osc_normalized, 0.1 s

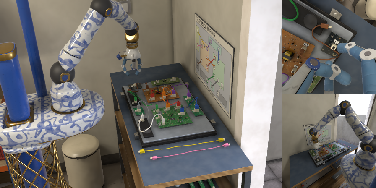R 421 249 119, -7 -9 -99, 3 100 -9, 38, tips 0 29 103, 23 13 146, -23 13 146. Base. Camera 105 -1629 1053, 16 86 -49, 97 -22 -6

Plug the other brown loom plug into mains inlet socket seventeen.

[0.000, 0.000, 0.000, 0.000, 0.000, 0.000, 0.47, 0.000, 0.000, 0.000, 0.000, 0.000, 0.000, 0.000, 0.000, 0.000, -0.001, -0.077, 0.000]
